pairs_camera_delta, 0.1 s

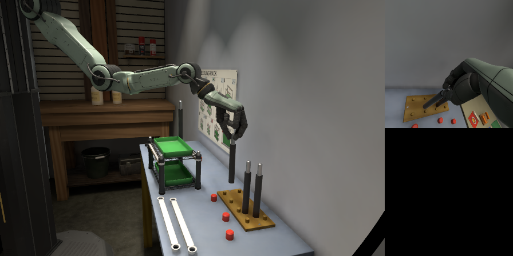R 140 24 861, 13 98 18, 94 -6 -33, 3, tips 20 45 148, 30 65 149, 8 68 150, -14 51 68. Base. Camera 476, 2 -97 -23

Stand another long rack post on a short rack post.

position x=-18 y=-45 z=+6 rotation rx=+0.1 ry=-2.5 rz=-0.1 grip=-3 thumb thumb_x=+0 thumb_y=+13 thumb_z=-4 index index_x=-1 index_y=-5 index_z=-2 middle middle_x=+0 middle_y=-8 middle_z=-3 ring ring_x=+0 ring_y=+1 ring_z=-1 | base forward=+0 left=+0 turn_left=+0.0
